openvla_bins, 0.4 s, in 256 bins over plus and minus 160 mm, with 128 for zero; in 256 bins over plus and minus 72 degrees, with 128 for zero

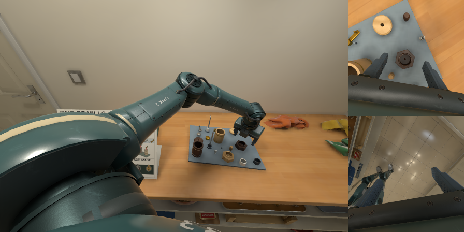R 636 293 -79, 0 80 60, 68 44 -58, 110. L 360 112 647, 24 61 75, 69 44 -58, 79. Base. Head 47 37. Camera 1441, 0 -80 -60

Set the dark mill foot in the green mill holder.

128 128 128 128 128 128 255 128 135 132 128 128 128 154 128 128 128 128 128
